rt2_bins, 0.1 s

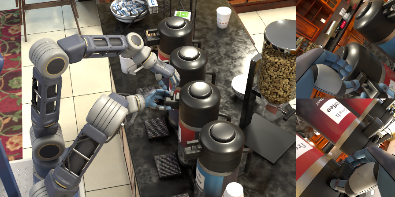R 669 215 344, 90 -34 -26, 35 94 0, 28, tips 14 20 104, 18 60 105, 3 61 105, -10 61 102. L 666 206 441, 22 -11 -97, -86 45 -24, 19, tips 13 -23 104, 17 -55 105, 3 -55 105, -10 -56 102. Camera 367 -1019 1614, 13 70 -70, 98 -19 -2

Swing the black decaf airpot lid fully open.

0 128 128 128 128 128 128 213 128 128 128 128 128 128 128 128 128 128 128 128 128 128 128 128 128 128 195 128 128 128 128 128 128 128 128 128 128 128 128
